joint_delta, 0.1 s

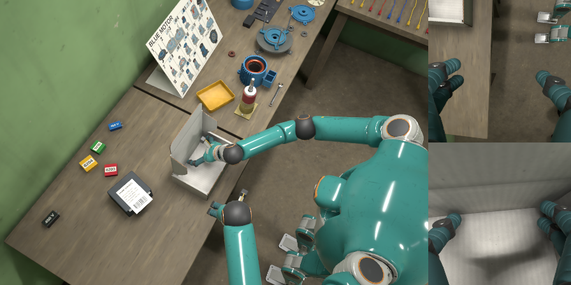R joints 65 15 -49 71 10 -78 152, 645 -33 827, 66 -12 -74, -10 -99 7, 97, tips 0 -58 146, 12 57 146, -12 57 147. L joints 104 87 -79 122 110 -75 56, 398 219 1052, 9 -21 -97, -100 0 -9, 93, tips 0 55 145, 12 -55 146, -12 -54 147. Torso joints 472. Base. Camera 356 508 2086, 18 -43 -89, -89 -46 5

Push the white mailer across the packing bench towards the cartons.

R532482516402513560471499t500500500i500500501m500500500 L499500499499500501499499t500500501i500500500m500500500
